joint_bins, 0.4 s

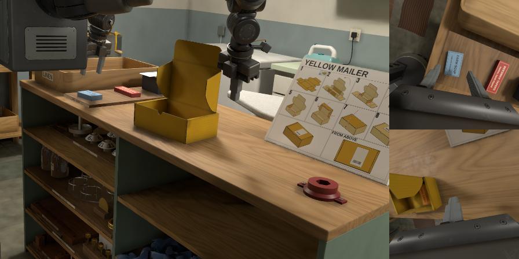R joints 107 45 -114 112 -56 1 -33, 541 -251 173, 22 25 -94, 18 -96 -22, 0. L joints 113 49 -135 118 -74 -2 75, 425 438 120, -6 25 -97, 98 21 -1, 63. Torso joints 804. Base. Camera -338 -1216 454, 59 76 -29, 80 -59 8

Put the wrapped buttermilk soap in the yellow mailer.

128 127 128 128 128 128 129 0 128 130 127 126 128 128 126 147 128 128 128 128
